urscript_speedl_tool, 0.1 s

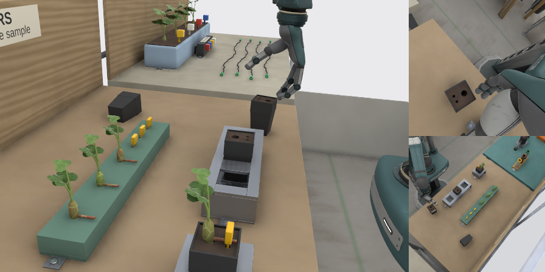R 159 231 853, -62 79 7, 78 62 -5, 88, tips 15 -5 124, 22 98 126, 4 99 125. Base. Camera 1199, 2 41 91, 100 -5 0

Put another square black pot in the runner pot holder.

speedl(in_tool([0.074, 0.001, -0.008, -0.10, 0.39, 0.70]), a=5)
rq_move(20)
set_thumb([0.000, 0.000, 0.000])
set_index([0.000, 0.000, 0.000])
set_middle([0.000, 0.000, 0.000])
set_base([0.000, 0.000, 0.00])
